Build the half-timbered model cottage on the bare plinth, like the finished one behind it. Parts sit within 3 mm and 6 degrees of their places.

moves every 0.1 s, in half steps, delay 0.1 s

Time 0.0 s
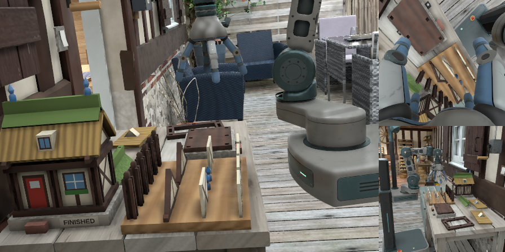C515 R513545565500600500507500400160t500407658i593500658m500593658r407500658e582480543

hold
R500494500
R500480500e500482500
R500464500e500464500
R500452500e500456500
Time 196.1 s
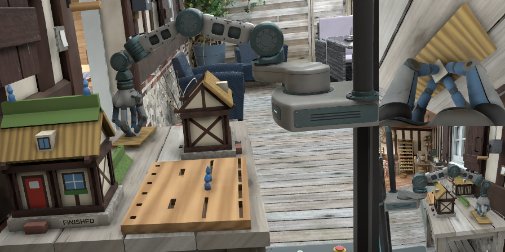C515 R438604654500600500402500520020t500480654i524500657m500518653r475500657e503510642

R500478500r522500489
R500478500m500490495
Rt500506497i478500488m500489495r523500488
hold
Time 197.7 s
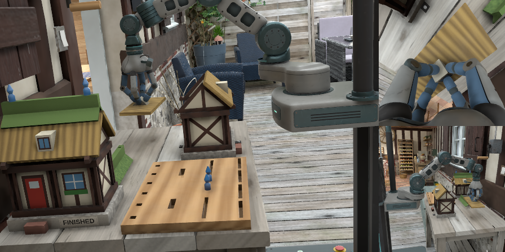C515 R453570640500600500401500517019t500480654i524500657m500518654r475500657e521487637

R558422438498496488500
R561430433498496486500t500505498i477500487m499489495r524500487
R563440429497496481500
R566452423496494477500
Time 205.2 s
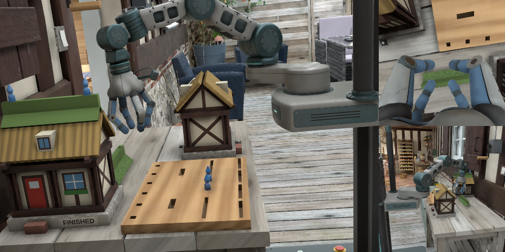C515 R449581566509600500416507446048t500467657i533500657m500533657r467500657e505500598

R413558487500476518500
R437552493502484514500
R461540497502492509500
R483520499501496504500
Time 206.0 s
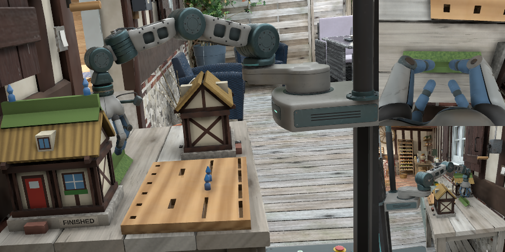C515 R434593563500600501424500435048t500467657i533500657m500533657r467500657e498510592

R500516500
R498530501498502501500
R498538501
R500534500
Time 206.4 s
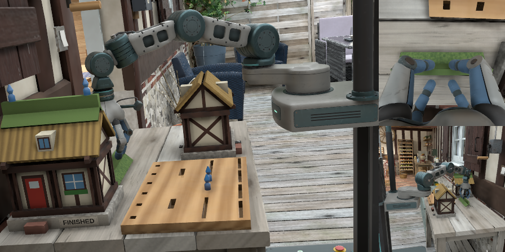C515 R434597563499600500423500436048t500467657i533500657m500533657r467500657e498512592

R502520499
hold
hold
Rt500506500i494500500m500495500r506500500
Rt500512500i488500500m500489500r512500500
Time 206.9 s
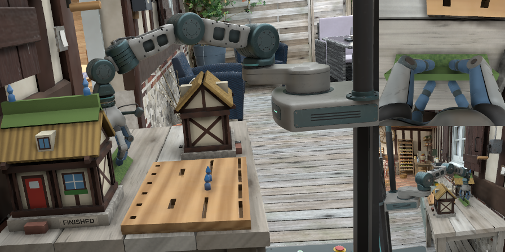C515 R434601563499600500423499436048t500467657i533500657m500533657r467500657e497514592

Rt500512500i488500500
Rt500511500i488500500m500489500r512500500
Rt500499500i495500500m500496500r505500500
Rt500503499i496500498m500497499r504500498
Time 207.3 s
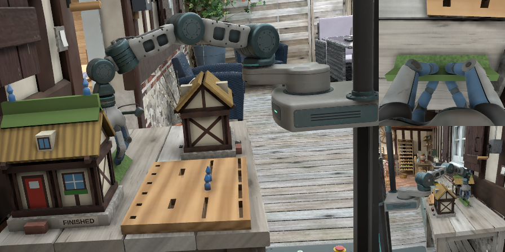C515 R434601563499600500423499436027t500478658i523500658m500524657r477500658e497513592

Rt500508495i488500493m500489494r512500493
Rt500515493i480500489m500481490r520500489
R500498500t500515492i478500488m500479488r522500488
R500490500t500514493m500480489e503506503
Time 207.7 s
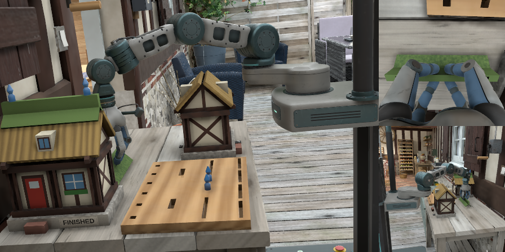C515 R434601563499600500423499436023t500480657i520500657m500522657r479500657e497513592

R500484500e501500502
R498480501i480500489
R500480500
R500486500
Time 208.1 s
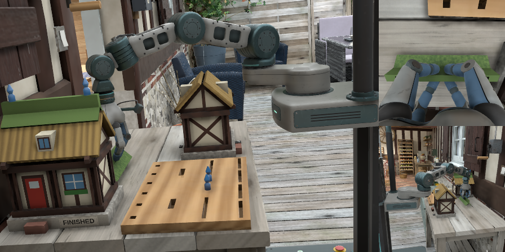C515 R434597563499600500423499436023t500480656i520500657m500521656r479500657e498512593

hold
hold
hold
R508482501
R520462502
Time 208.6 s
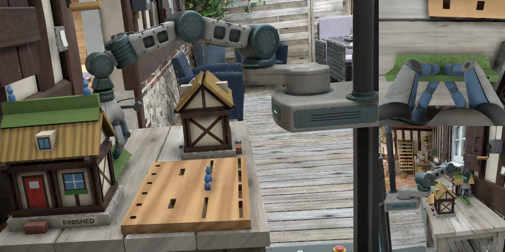C515 R434596563499600500423499436023t500480656i520500657m500521656r479500657e499511593

R532434504
R543412508
R552402512
R557402515e553444529
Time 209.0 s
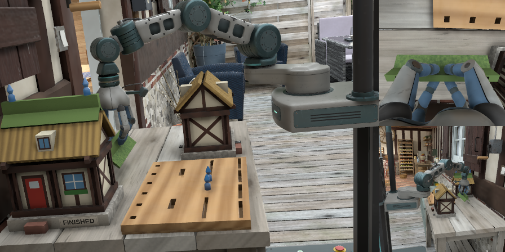C515 R442581564498600500423499436023t500480656i520500657m500521656r479500657e507499597

R561406520
R563408525
R565414531500500497500
R569418536
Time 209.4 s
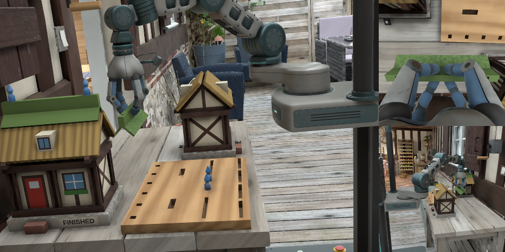C515 R455561569498600500423498436023t500480656i520500657m500521656r479500657e520487605

R574426542
R578432547
R582438551
R585446554
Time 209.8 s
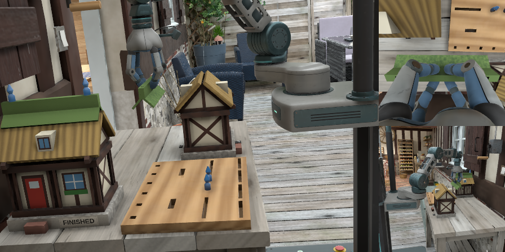C515 R468547577498600500423499436023t500480656i520500657m500521656r479500657e532478612

R588454554
R589460556
R593466558
R593472558
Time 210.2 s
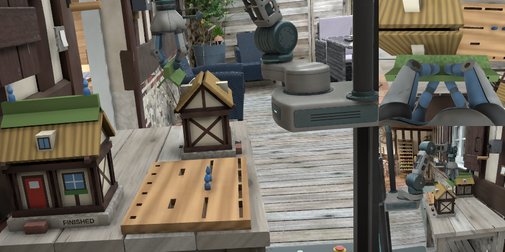C515 R489536590498600500423499436023t500480656i520500657m500521656r479500657e556468625

R589484556
R578496549500498497500
R552514534
R527524517
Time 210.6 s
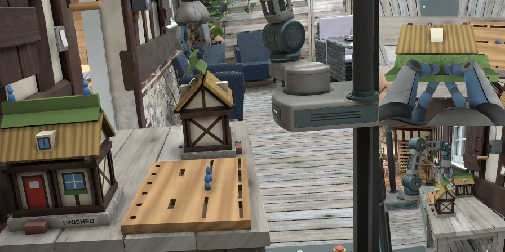C515 R507534601499600500424499435023t500480656i520500657m500521656r479500657e573465633

R508518504e510504497
R501506502
hold
hold
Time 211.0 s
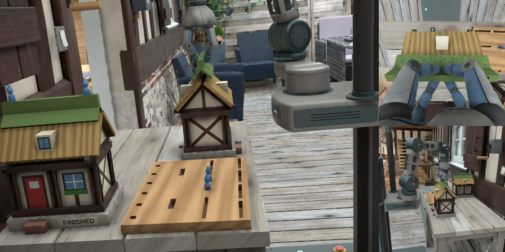C515 R509537602499600500424499435023t500480656i520500657m500521656r479500657e574465633

hold
hold
R499506498
R497516500501500502500t500513494i480499489m499480489r522499488
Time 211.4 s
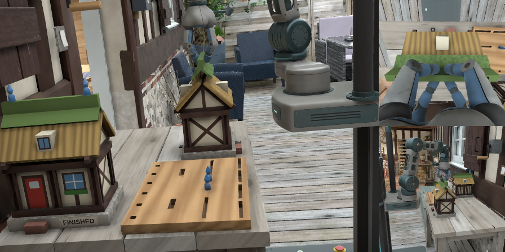C515 R509537602500600500424500435023t500480656i520500657m500521656r479500657e574465632

R497520500
R499516498
R500516500
R500514500
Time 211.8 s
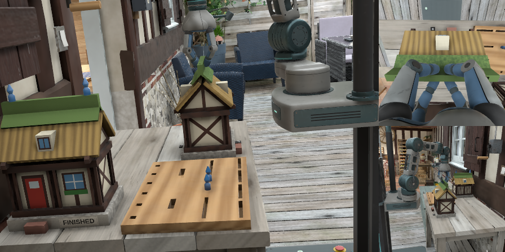C515 R508541602499600500424500435023t500480656i520500657m500521656r479500657e573466632

R500508500
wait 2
Rt500506497i490499495m499490495r511499495
Rt500499500i499500500m500501500r499500500
Rt500498500i502500500m500502500r498500500
Rt500496500i504500500m500504500r496500500
Rt500492500i508500500m500507500r493500500
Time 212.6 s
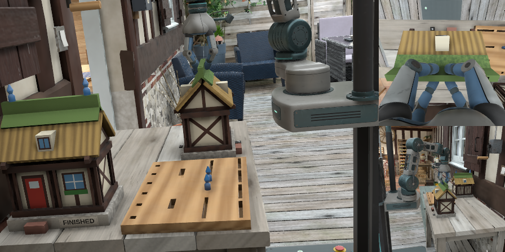C515 R508543602499600500424499435027t500478657i522500657m500524657r477500657e573466632

Rt500491500i509500500m500509500r492500500
Rm500506500r494500500
Rt500498501m500502501
R500490500i501500501r500500501
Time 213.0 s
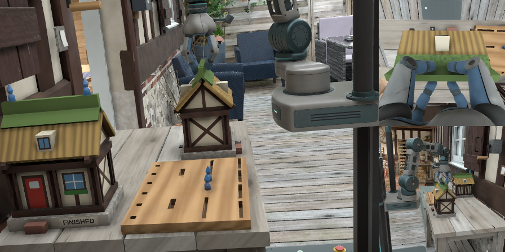C515 R508543602499600500424499435043t500469657i530500657m500531657r469500657e573466632

R500472500
R499456490r501500500
R497448471
R496454443t500505500i494500500m500495500r506500500
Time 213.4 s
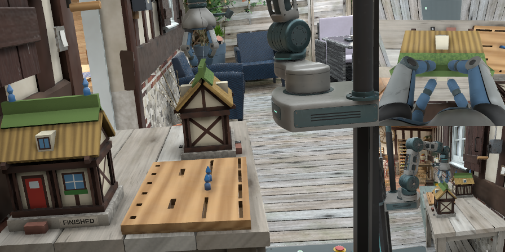C515 R508536601499600500424499435042t500470658i531500658m500531658r470500658e573465632

R494466411r505500500
R491482393500502500500t500505500i494500500m500495500r505500500
R490494388t500502499i496500499m500497499r503500499
R493504389499502498500t500507497i490500496m500490496r510500496
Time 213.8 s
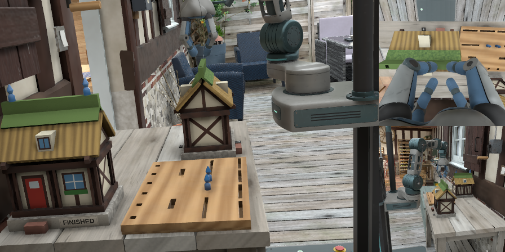C515 R507530582499600501423499436032t500475658i525500658m500526658r475500658e563466624

R493514389t500503499i495500498m500496498r504500498e446522438
R490526391t500506498i491500496m500491497r509500497e450526435
R491538396498502501500t500507497i489500495m500489495r511500495e455526434
R490550401t500497501i504500502m500505502r495500502e458528434
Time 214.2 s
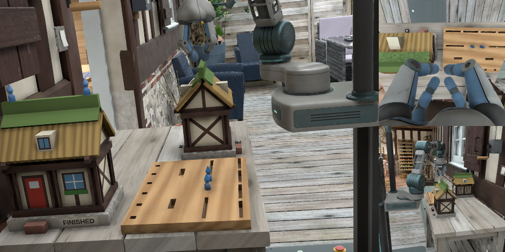C515 R505534558500600501423500436020t500480655i517500655m500519655r482500655e552471610

R493562407t500495503i508500504m500507504r493500504
R492572413
R493578420m500504502
R492586428498502501500r498500500
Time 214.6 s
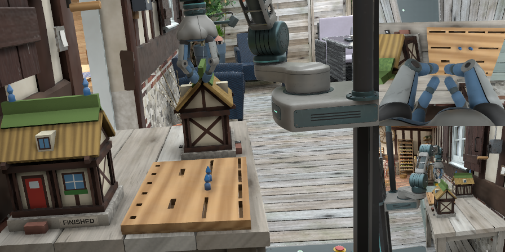C515 R504545540500600501422500437027t500477657i521500657m500522657r478500657e545476599

R493592435i501500500r499500500
R494598443
R496602451e477548451
R495604463e481552459
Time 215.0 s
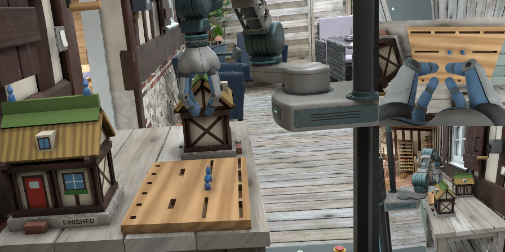C515 R503567524499600501422500438028t500476658i523500658m500524657r477500658e538487584

R495606473e483550464
R496594485e487546472
R498572494e493532485
R498542501
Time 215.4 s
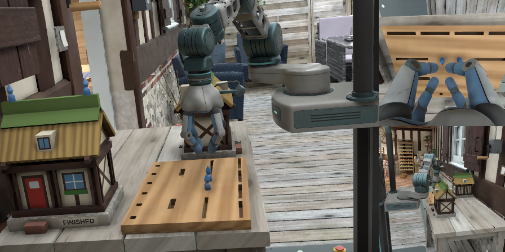C515 R502588519499600501422500438028t500476658i524500658m500524657r477500658e535497577

R498518501499500498500
hold
hold
hold
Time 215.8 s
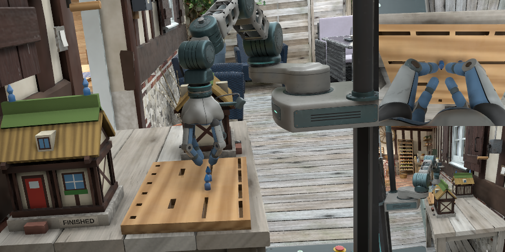C515 R502592519500600500422500438028t500476658i524500658m500524657r477500658e534498577

R501510502
R503524503
R503534503
R501536502498502501500
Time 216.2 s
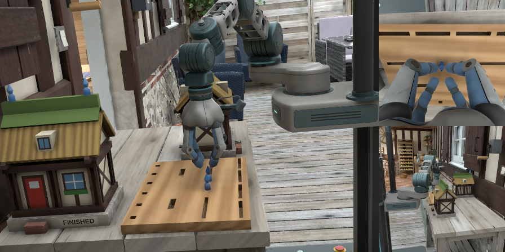C515 R503595519500600500422500438028t500476658i524500658m500524657r477500658e534499576

R500534500
R500526500
R498514501
hold
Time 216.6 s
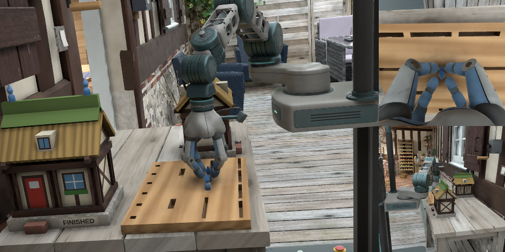C515 R503601519500600500421499439028t500476658i524500658m500524657r477500658e534502575

hold
Rt500506500i495500500m500495500r505500500
hold
Rt500506500i495500500m500495500r505500500
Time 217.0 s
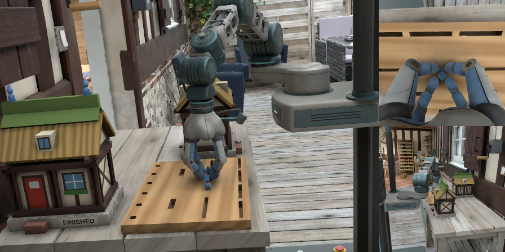C515 R503602519500600500421499439024t500479658i522500658m500522657r478500658e533502575

Rt500506500i495500500m500495500r505500500
Rt500506500i495500500m500495500r505500500
Rt500506500i495500500m500495500r505500500
Rt500506500i495500500m500495500r506500500
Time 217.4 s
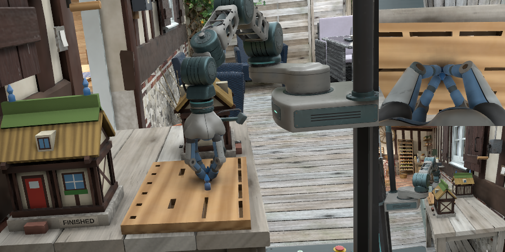C515 R503602519499600500421499439013t500485658i517500658m500517658r483500658e533502575

Rt500501500i494500500m500497500r506500500
Rt500501499i500500499m500500499r506500500
Rt500505497i495500497m500495497r504500497
Rt500510495i489500494m500489494r509500494
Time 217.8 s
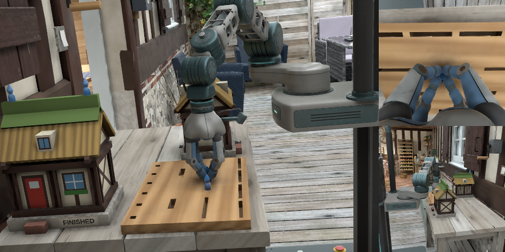C515 R503601519500600500421499439009t500487658i515500659m500515658r488500659e533502575

Rt500512494i484500492m500485492r513500491
R500498500t500509496i488500494m500488495r511500494
R500484500
R500470500m500489495r510500495
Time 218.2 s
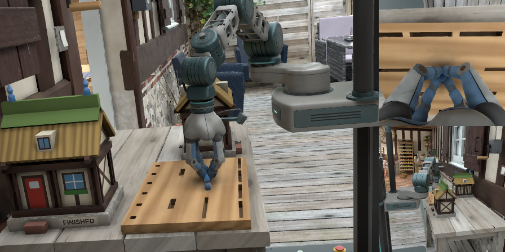C515 R503601519500600500421499439006t500489658i513500658m500514657r489500657e534501575

R500462500
R500464500
R500478500
hold
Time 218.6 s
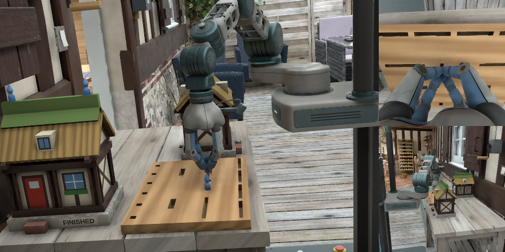C515 R503595519499600499421499439006t500489658i513500658m500514658r488500657e534498577

hold
hold
R501482502
R503458503
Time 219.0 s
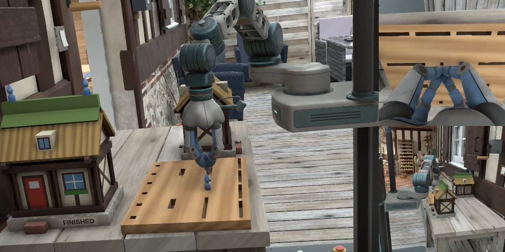C515 R503592519500600500421499439006t500489658i513500658m500514658r488500657e535497577

R505428509e514470522
R508408519e520460533
R514398532i488500494m501488494r511500494e526450543
R519400544t500510495i486500493m501486493r513500493e530450548
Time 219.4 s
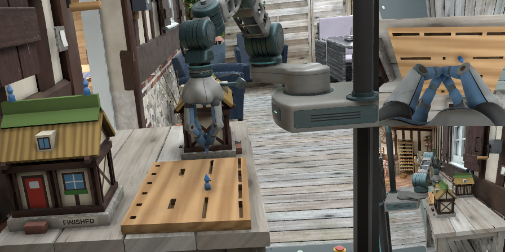C515 R504577522499600499421499439006t500489658i513500658m500514658r488500657e537491582

R523408556502498499500i485500492m501485492r514500492
R528414565t500511494i484500491m501484491r515500491
R533422574m501484491
R533430580m501484491
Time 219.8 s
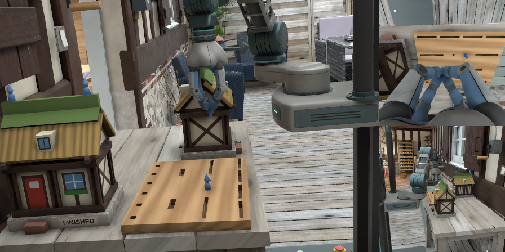C515 R510555537499600499422499438005t500490658i513500657m500513657r489500657e548477598

R532434585503500500500
R528438589
R526442593502498499500e544460578
R520446595502498499500e544466578
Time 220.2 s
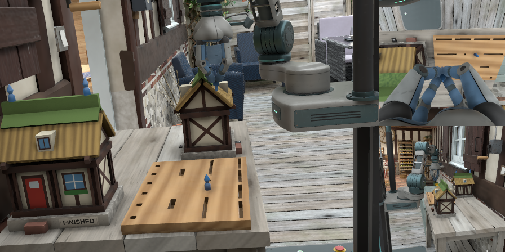C515 R516542556499600499422498437005t500490658i513500657m500513657r489500657e558468615

R513450599
R510454602
R504456604503498500500
R499460605
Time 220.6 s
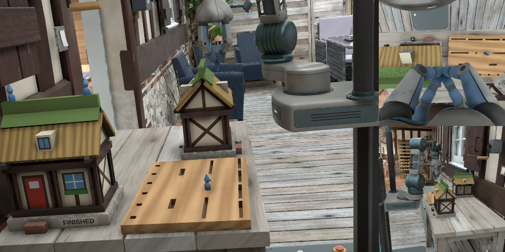C515 R518533574498600499422498437005t500490658i513500657m500513657r489500657e567465626

R495464606
R491468607
R485472607
R481476608501498502500
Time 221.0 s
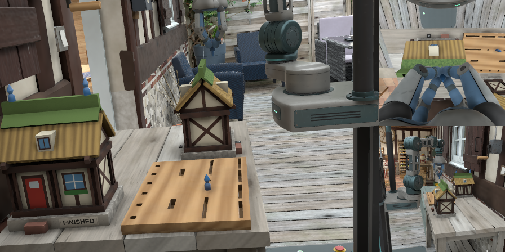C515 R517525597498600500423498436005t500490658i513500657m500513657r489500657e577464636

R477482606
R476490601
R479508583
R483526561
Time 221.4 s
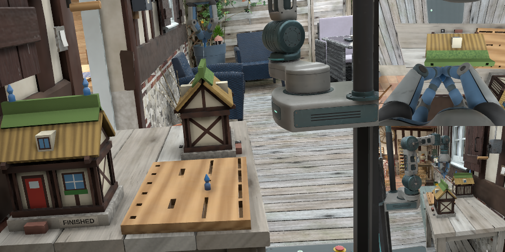C515 R512520619498600500423498436005t500490658i513500657m500513657r489500657e582464638

R490536535m501484491
R495536512m501484491r514500492
R498522501m501484491
R500508500m501484491
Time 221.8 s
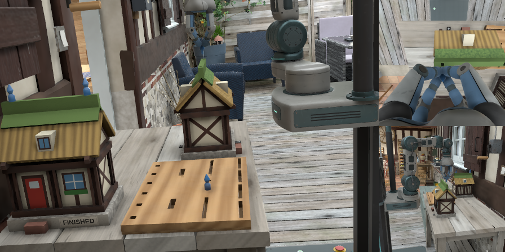C515 R510527625498600500423498436005t500490658i513500657m500513657r489500657e583464638

Rm501484491
Rm501484492
R500502500m501484492
R500508500499500498500m501484492
R498514501499500496500m502484491
